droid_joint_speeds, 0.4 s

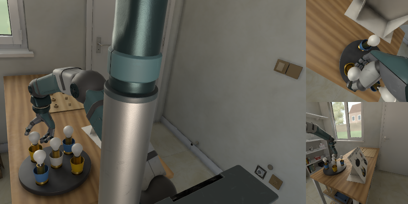R joints -14 51 67 63 113, 679 177 155, 10 59 -80, -14 -79 -60, 53, tips 15 13 124, 21 80 126, 4 81 125. Torso joints 614. Base. Camera -235 280 796, 71 -55 -44, -55 -82 14

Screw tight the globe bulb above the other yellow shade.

[0.04, 0.24, -0.45, 0.21, -1.82, 0.45, 0.000, 0.000, 0.000, 0.000, 0.000, 0.000, 0.000, 0.000, 0.000, 0.000, 0.000, 0.000, 0.000]
